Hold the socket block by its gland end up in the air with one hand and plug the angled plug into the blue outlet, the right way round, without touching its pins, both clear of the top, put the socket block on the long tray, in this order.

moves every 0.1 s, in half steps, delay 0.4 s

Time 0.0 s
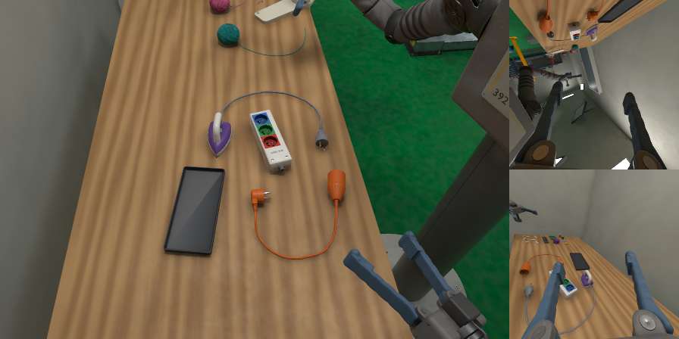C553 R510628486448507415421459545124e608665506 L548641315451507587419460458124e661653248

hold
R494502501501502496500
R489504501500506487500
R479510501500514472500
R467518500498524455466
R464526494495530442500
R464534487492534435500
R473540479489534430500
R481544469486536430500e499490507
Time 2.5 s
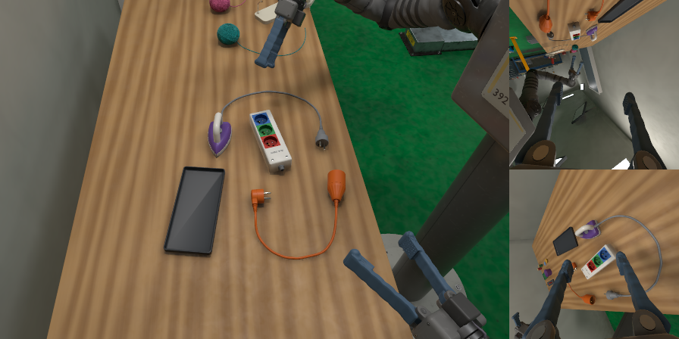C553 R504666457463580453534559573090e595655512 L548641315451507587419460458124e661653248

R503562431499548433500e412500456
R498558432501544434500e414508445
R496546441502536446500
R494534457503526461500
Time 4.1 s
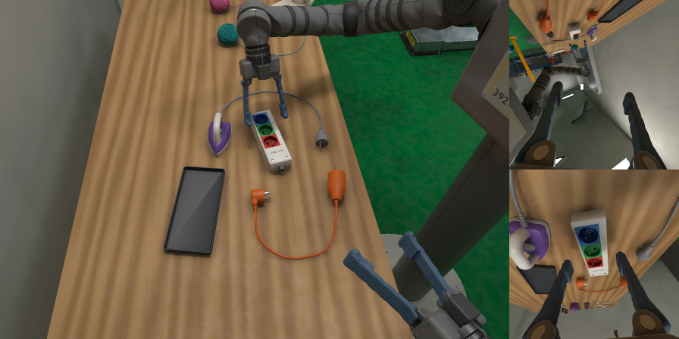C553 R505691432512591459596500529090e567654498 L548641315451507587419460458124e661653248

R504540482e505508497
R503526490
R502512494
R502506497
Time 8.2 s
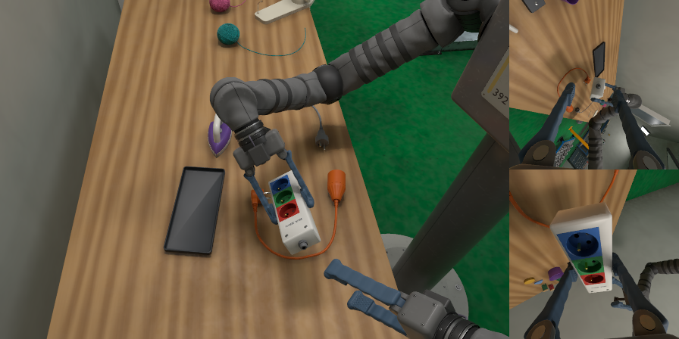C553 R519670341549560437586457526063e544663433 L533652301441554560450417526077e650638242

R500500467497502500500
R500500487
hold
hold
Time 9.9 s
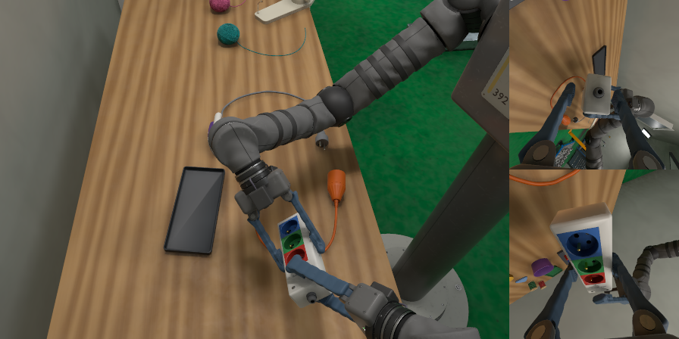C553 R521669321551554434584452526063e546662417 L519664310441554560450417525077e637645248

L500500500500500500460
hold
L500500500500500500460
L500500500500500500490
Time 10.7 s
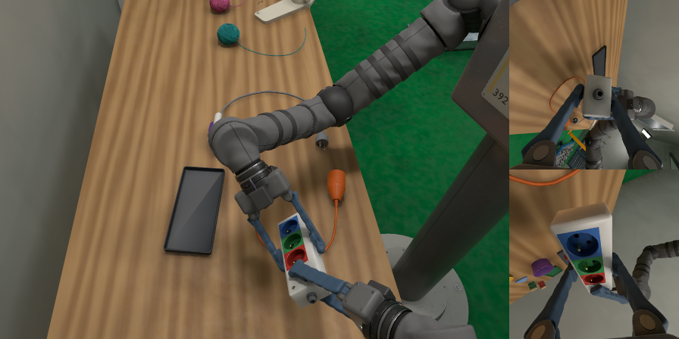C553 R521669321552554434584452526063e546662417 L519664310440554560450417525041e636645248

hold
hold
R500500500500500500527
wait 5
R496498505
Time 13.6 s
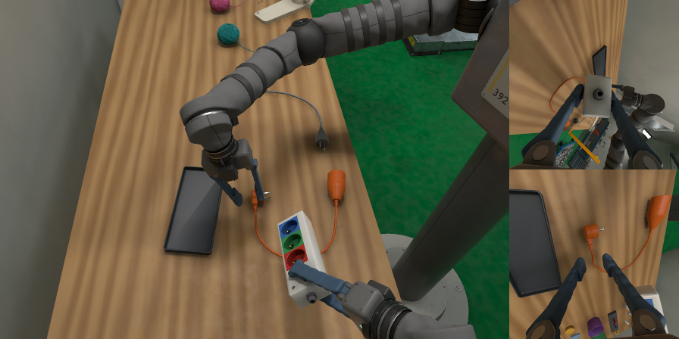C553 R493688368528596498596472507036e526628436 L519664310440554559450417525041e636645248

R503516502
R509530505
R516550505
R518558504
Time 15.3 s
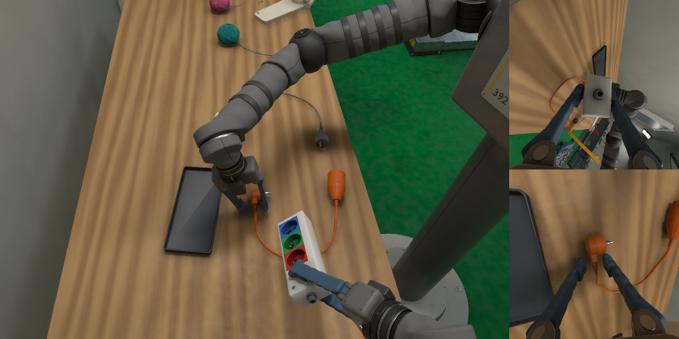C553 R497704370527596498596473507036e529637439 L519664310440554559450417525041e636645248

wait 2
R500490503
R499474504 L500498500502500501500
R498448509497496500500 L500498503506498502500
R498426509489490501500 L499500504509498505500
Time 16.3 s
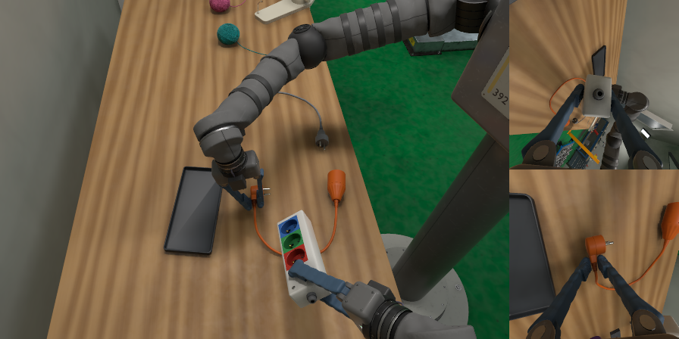C553 R497696371526596497596474510013e528634442 L519664311439552560451416523041e637646249

R500420490437448509500 L494502508515498507500
R500424487436448510500 L494504508515498507500
R501430486437450512500 L494502508515496507500
R501434486437450512500 L493502505515496507500
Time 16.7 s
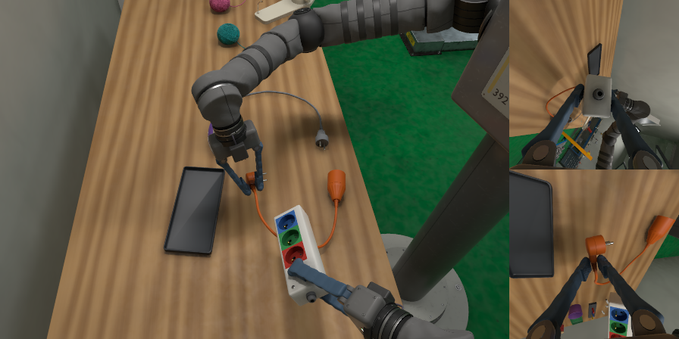C553 R496681371526593475591485539013e529631454 L518664312436544563454413515041e639650250

R504438482436452513500 L493504505515498507500
R504440482436452513500e509522505 L491504505515498507500
R506444479436454513500 L492504507515498507500
R507446478436454513500 L492504507514498508500
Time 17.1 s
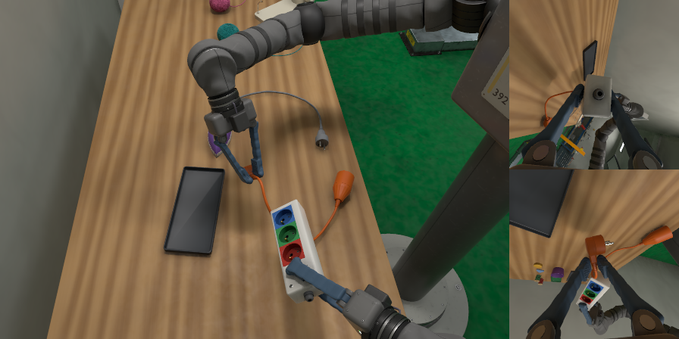C553 R497668369532581451574510566013e531633461 L517665313434536566457410506041e641655253

R509450476436454513500 L491504505514498508500
R509450476436456513500 L489504507515498507500
R510454475437458512500 L489504507515498507500
R511456473437460512500 L489504507515498507500
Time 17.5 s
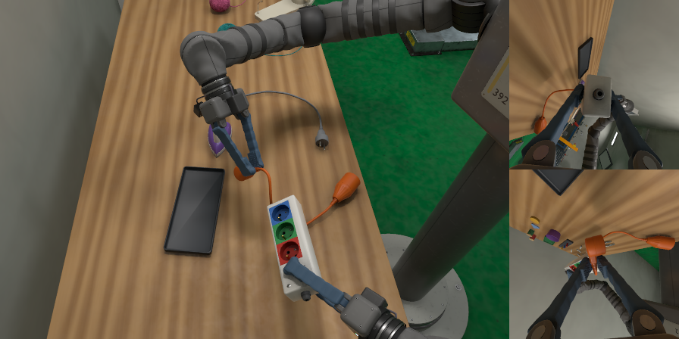C553 R498658366542562434552542574013e532636461 L516666314432528568461408498041e642660256

R514458470439460510500 L488506509515500510500
R519462466440462508500 L487504507515500510500
R522466459447466506500 L485508509517500511500
R526472454458472505500 L483508509518498509500
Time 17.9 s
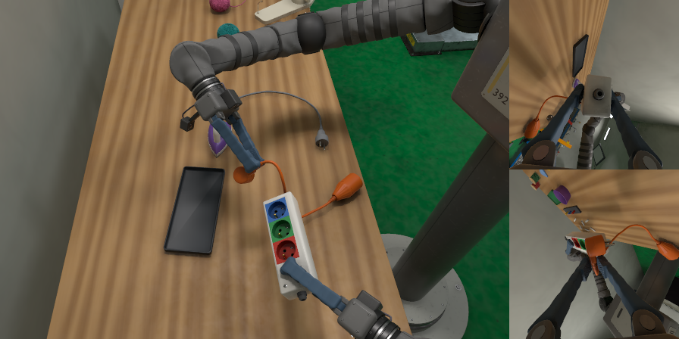C553 R499650361557540428530571563013e531637455 L514667315431519569465407490041e642665260

R526484454472482503500 L484508510514498508500
R524494460 L487506507509500505500
R518502474 L491504505
hold
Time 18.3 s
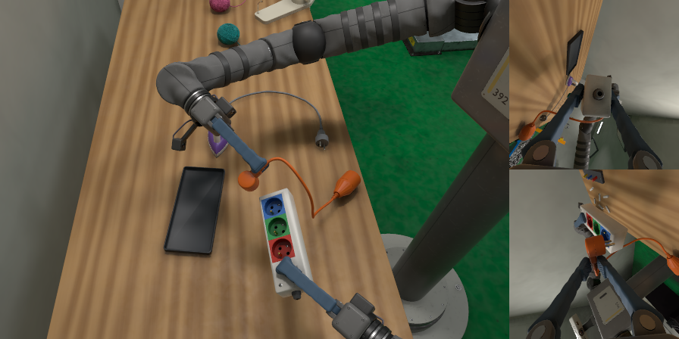C553 R503644355570520432516590542013e528636442 L511668317430508571470406482041e640671266

hold
R500500500
hold
hold
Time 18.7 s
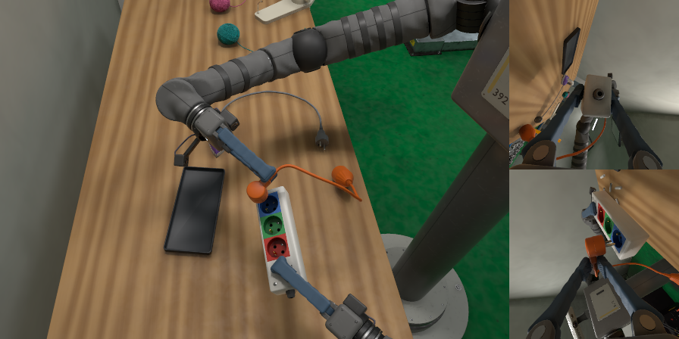C553 R506644350573516433514592537013e529637438 L510669317430504571472407478041e639673270

hold
hold
R503498505496500499500 L503498502
R510496510492498497500 L507496508498502503500
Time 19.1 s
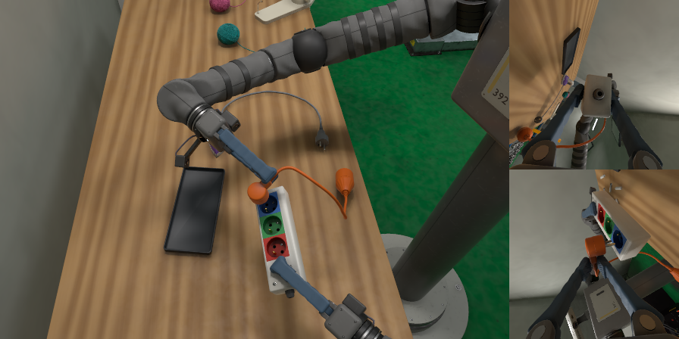C553 R506644350573516433514592537013e529637438 L509669318430504571472407478041e639673270

R521496522484494495500 L516496515493504505500
R531498532478490493500 L523494523492506507500
R539506538472490490500 L527494527489508507500
R541514538472490490500 L527494527489508507500
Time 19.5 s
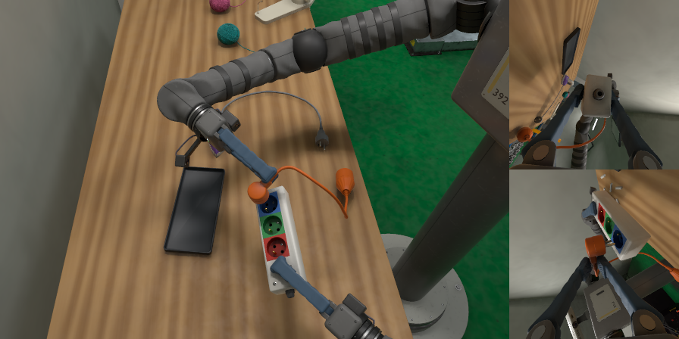C553 R507644350573515433514593535013e529638439 L510669318430504571472406479041e639673269

R541524535475490490500 L524496524491508505500
R536526531479490491500 L521496522493506505500
R530524524482492494500 L515496517496506505500
R520518516488494496500 L511496511496504505500
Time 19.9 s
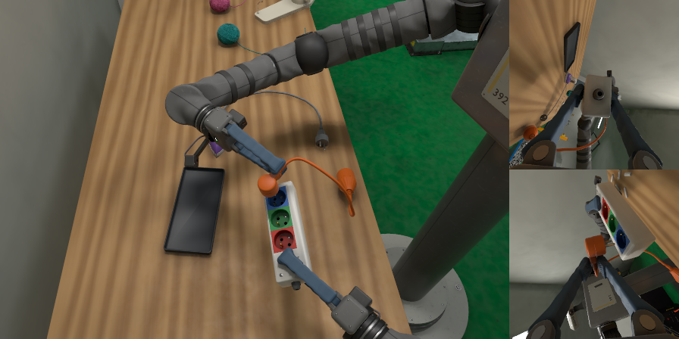C553 R512644356576502436517596523013e532644444 L514668322432506573475404486041e641672268

hold
R505504504
hold
hold
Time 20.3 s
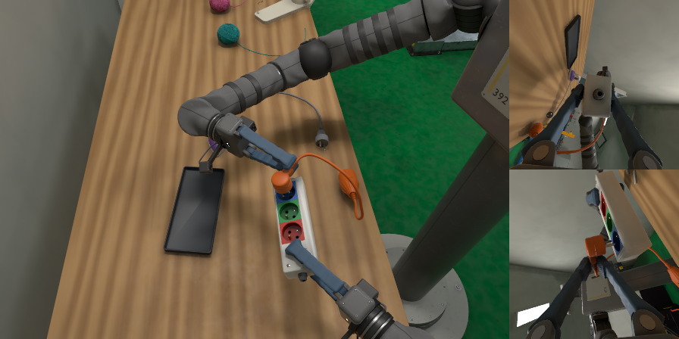C553 R518648360579492439520597512013e535649447 L517667325435507575478403490041e642672267

hold
R503504500
R503510500
R504516501499498502500
R504520501
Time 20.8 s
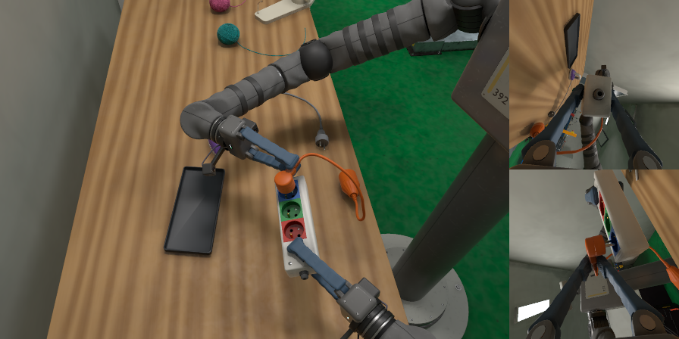C553 R518649361580491440520597512013e535650447 L517667325435507576478403491041e642672267

R506518499502498501500
R506516499
R502510501503496500500
R500508503503494500500
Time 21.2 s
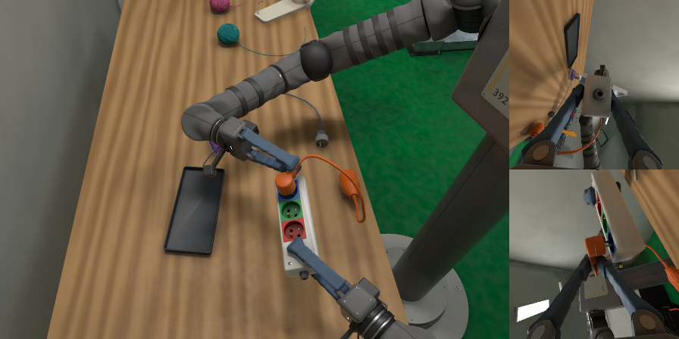C553 R519651361580491441520597512013e536650446 L517667325435507576478403491041e642672267

R498504499504494501500
R501502496506498502500
R504502495509504502500
R505502497509508502500
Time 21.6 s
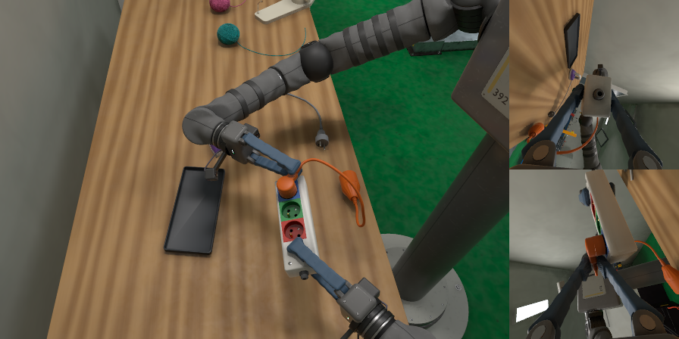C553 R519653361581492442520597513013e535650446 L517667325435507576478403491041e642672267

R506502499507506501500
R502502501
R500504500504498498500 L499496502506498499500
R499504502504496498500 L497494500510496500500
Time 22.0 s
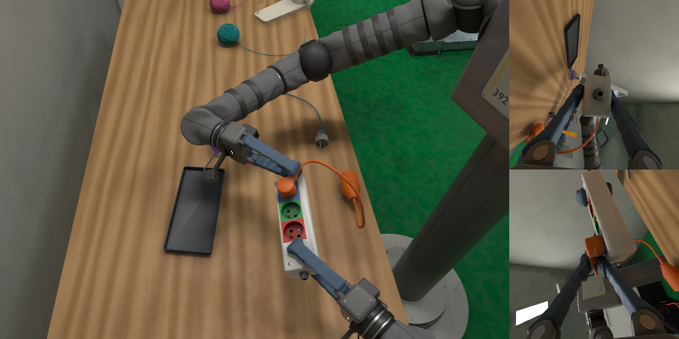C553 R520654360581495441519597517013e535650447 L517667325435508576478403491041e642672267

R500506500 L498492499513496500500
R501506498504496498500 L498490499514496501500
hold
hold
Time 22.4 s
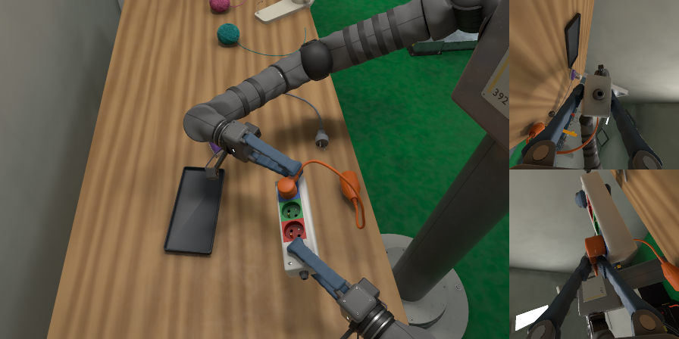C553 R520654361580496441519596518013e536650447 L517667325435508576478403491041e642672267

R503506500 L498494503504498501500
R503504500502500501500 L498496503500500500500
L499498502497500500500
R501502498 L500500503496500499500
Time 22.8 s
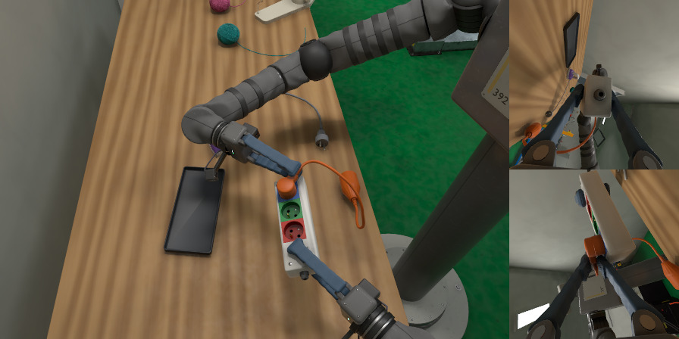C553 R520654361581495442519596519013e535649446 L517667325434505575478403487041e643673268

R501500498502500501500 L500502503
hold
hold
hold
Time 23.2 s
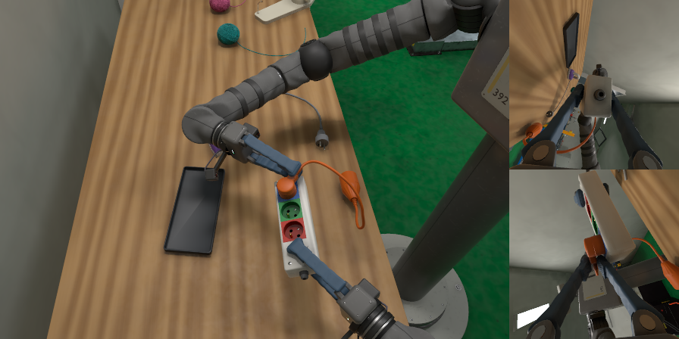C553 R520654361581495441519596519013e535650446 L517667325435506575478403489041e642672268

R501500498500498500510
R501500498500498500505
hold
R501500498502500501500
hold
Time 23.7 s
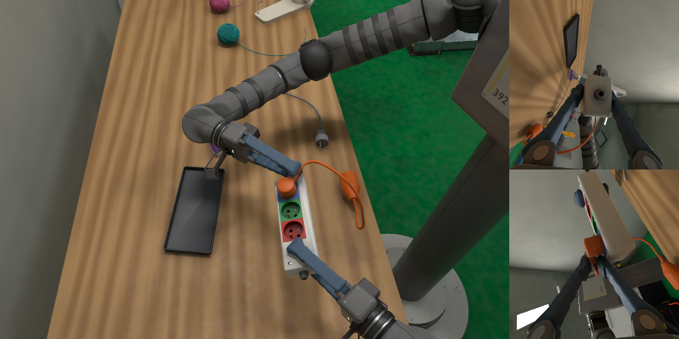C553 R520654361581496441519596519013e535650447 L517667325434507575478403490041e642672268

R500500500
R502500501502504501500e508512506
R503500502503512502500
R505500507506522505500
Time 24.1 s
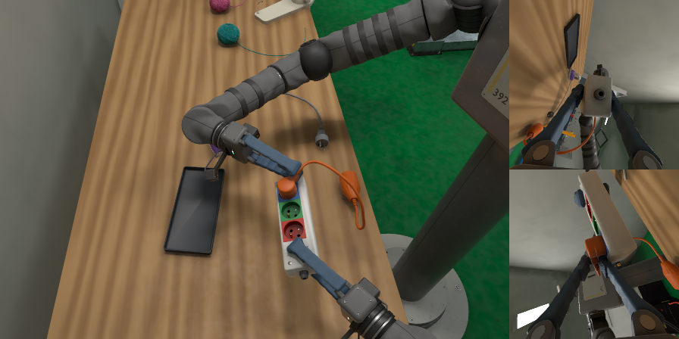C553 R520654360581496441519596519018e535649446 L517667325435507575478403491041e642672267

R505500509508530506500 L500500500500500500500
R507498511508534506500
R507498508508532506500
R505498507506524505500
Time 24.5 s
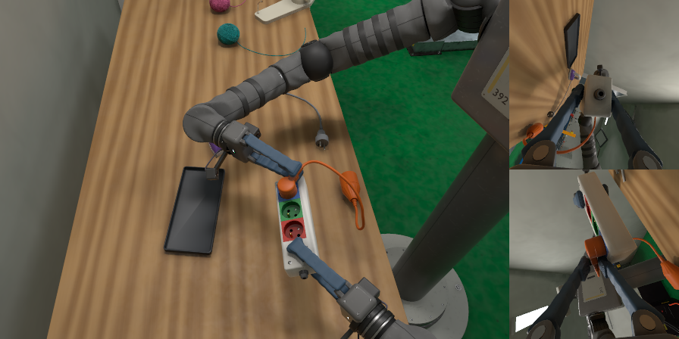C553 R520654361579498438518596520018e538653450 L517667325435507575478403490041e642672267

R502498504503514502500
hold
hold
R500500500500500500482
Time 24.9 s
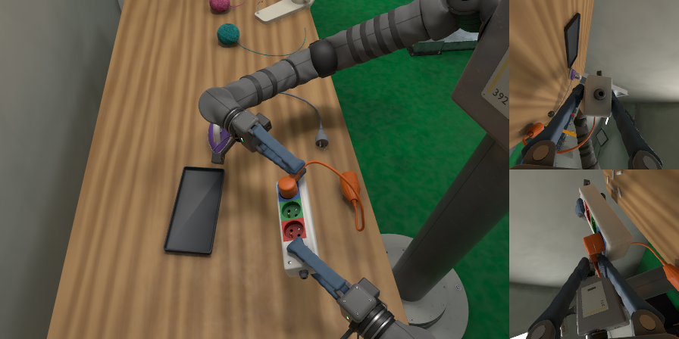C553 R521654362566504425518596521018e545659462 L517667325435507576478403491041e642672267

hold
hold
hold
hold
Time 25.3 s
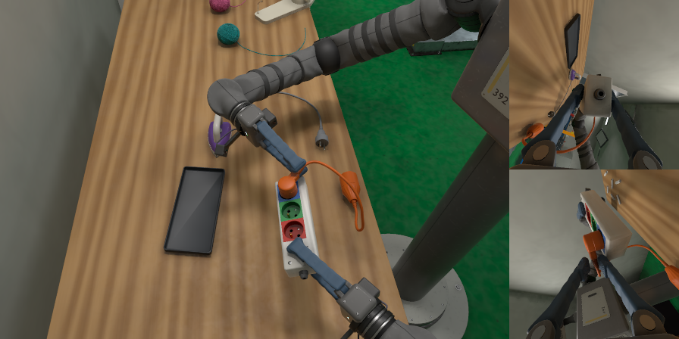C553 R521654362563505422518596521018e546659464 L517667325435508575478403491041e642672267

hold
L500498500503500500500
R502504501501500498500 L500496500507498501500
R503506500504500498500 L500494500509498502500
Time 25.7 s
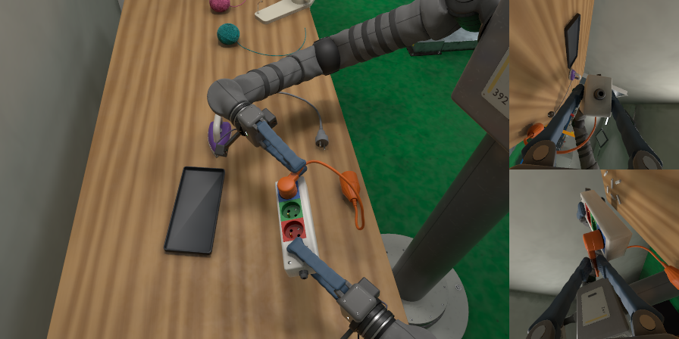C553 R521654362563505422518596522011e546659464 L517667325435508575478403491041e642672267

R503506500507498501500 L498494499512498501500
R503506500 L497492500512498501500
R502506501501500496500 L497492500
hold
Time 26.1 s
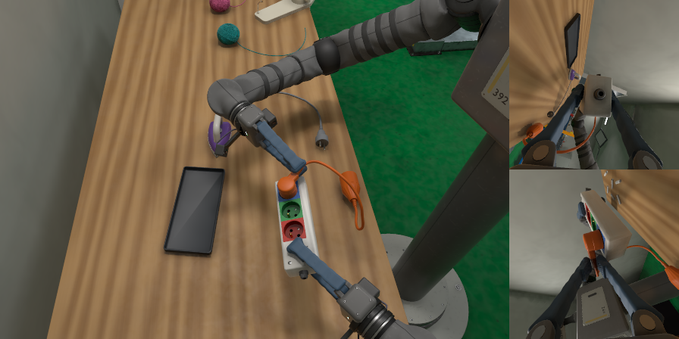C553 R521654362563505422519596522011e546659464 L517667325434507575478403489041e643673268

R502508501501500496500
R503506500503500500500
R501504498 L498494499503498500500
R501504498502500501500 L500496500500498500500
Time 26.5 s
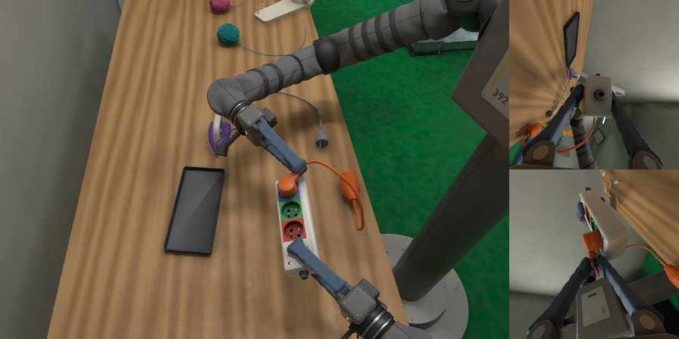C553 R521654362563505422519596522011e546659464 L517667325435505576478403488041e643673268

R500502500500500500500 L500500500497500500500
L500502500497500500500
hold
R500498500500500500500 L500502500
